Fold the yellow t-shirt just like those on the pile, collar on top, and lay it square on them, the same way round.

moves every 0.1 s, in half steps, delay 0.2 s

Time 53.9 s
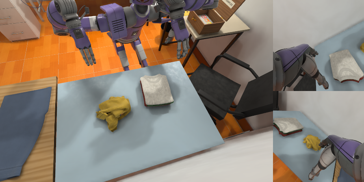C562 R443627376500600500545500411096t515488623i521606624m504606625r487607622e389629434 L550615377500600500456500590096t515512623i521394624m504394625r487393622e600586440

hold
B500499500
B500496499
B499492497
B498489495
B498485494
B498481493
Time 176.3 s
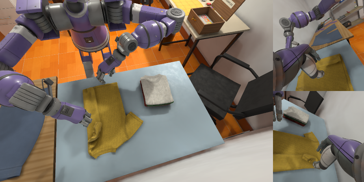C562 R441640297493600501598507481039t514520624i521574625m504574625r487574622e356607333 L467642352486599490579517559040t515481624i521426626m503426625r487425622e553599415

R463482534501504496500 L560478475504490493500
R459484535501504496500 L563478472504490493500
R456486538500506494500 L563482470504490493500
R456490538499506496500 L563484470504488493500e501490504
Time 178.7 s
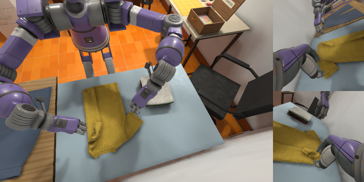C562 R437659285504600500600496495030t515525624i521570625m504570625r488570622e360619334 L509648310499600499573501568040t515481624i521426626m503426625r487425622e546601395

R507512487t500496501 L507506485
L503502494
hold
L500500500
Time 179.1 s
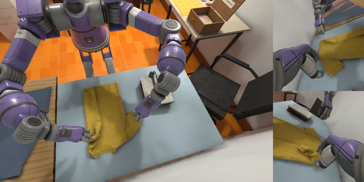C562 R439664280505600500600495499030t515524624i521569625m504570625r487570622e365620333 L512651304499600500574500567040t515481624i521426626m503426625r487425622e544602391

Rt500499500i500501500m500501500r500501500
R504504504500498500500
R510512507500498503500t500498500i500502500m500502500r500502500
R515520513500496503500
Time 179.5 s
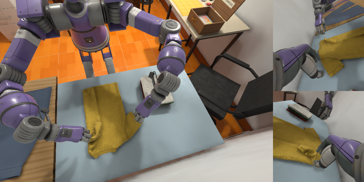C562 R440664281505600500600495499031t515524625i521570625m504570625r487571622e365620333 L512651304500600500574500568040t515481624i521426626m503426625r487425622e544602391

R518526516501496504500t500498500i500503500m500502500r500502500
R517528514500496506500t500498500m500502500r500502500
R514530511499496504500t500498500i500502500m500502500r500502500
R513532507500496503500t500498500i500502500m500502500r500502500
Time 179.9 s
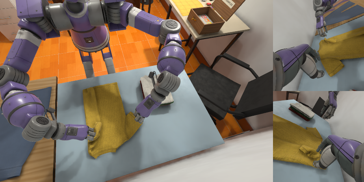C562 R443669284502600500600498502036t515522625i521573625m504572625r487573622e367622333 L512651304500600500574500568040t515481624i521426626m503426625r487425622e544602391

R511532506500498503500
R510534504
R507534501
R504528501
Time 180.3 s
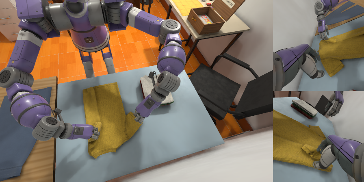C562 R446676285500600500600500504039t515520624i521575625m504574625r487575622e370625333 L512651304500600500574500568040t515481624i521426626m504426625r487425622e544602391

R503520500
R500510500
hold
R500500500
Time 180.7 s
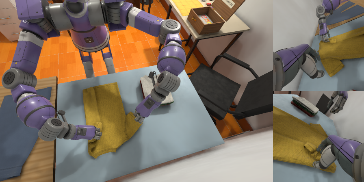C562 R446681285500600500600500504040t515520624i521575625m504574625r487575622e371627334 L512651304500600500574500568040t515481624i521426626m503426625r487425622e544602391

hold
Rt500504500i500498500m500497500r500497500
Rt500506500i500496500m500495500r500495500
Ri500496500m500495500r500495500
Rt500505500i500496500m500495500r500495500
Rt500504500i500496500m500495500r500495500
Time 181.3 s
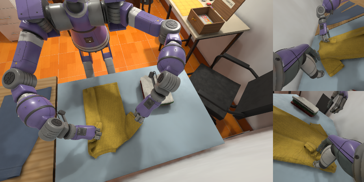C562 R446681285500600500600500504032t515524625i521572625m504571625r487571622e371627334 L512651304500600500574501568040t515481624i521426626m503426625r487425622e544602391

Rt500504500i500496500m500495500r500495500
Rt500504500i500496500m500495500r500495500
Rt500504500i500496500m500495500r500495500
Rt500504500i500496500m500495500r500495500
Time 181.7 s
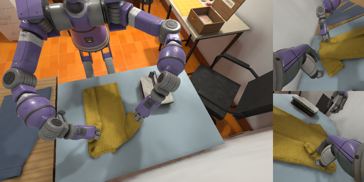C562 R446681285500600500600500504022t515529625i521567625m504565625r487565622e371627334 L512651304500600500574501568040t515481624i521426626m503426625r487425622e544602391

Rt500505500i500496500m500495500r500495500
Rt500505500i500496500m500495500r500495500
Rt500505500i500496500m500495500r500495500
Rt500505500i500496500m500494500r500495500
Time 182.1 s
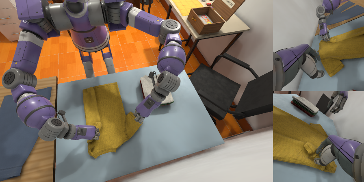C562 R446681285500600500600500504011t515534625i521562625m504559625r487559622e371627334 L512651304500600500574500568040t515481624i521426626m503426625r487425622e544602391

Rt500505500i500495500m500494500r500495500
Rt500505500i500495500m500494500r500495500
Rt500506500i500495500m500494500r500494500
Rt500506499i500495500m500495499r500495500
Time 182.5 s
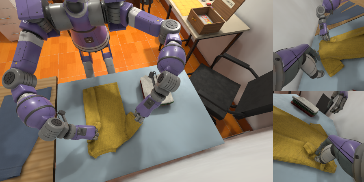C562 R446681285500600500600500504000t515540625i521557625m504552626r487553622e371627334 L512651304500600500574501568040t515481624i521426626m503426625r487425622e544602391

Rt500507499i500495500
Ri500494499
Rt499505499
Rt500509497i500494498m501495498
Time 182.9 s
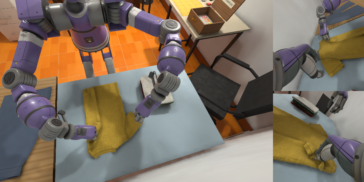C562 R446681285500600500600500504000t516542626i521553626m503550627r487547622e371627334 L512651304500600500574500568040t515481624i521426626m503426625r487425622e544602391

Rt500513495i499492497m501494497
Rt500515495i499491497
Rm501494497
hold
hold
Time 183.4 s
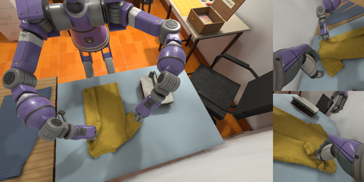C562 R446681285500600500600500504000t515544625i522552626m504547625r487547622e371627334 L512651304500600500574501568040t515481624i521426626m503426625r487425622e544602391

R499504501
R499508504
R499510504
R499508504
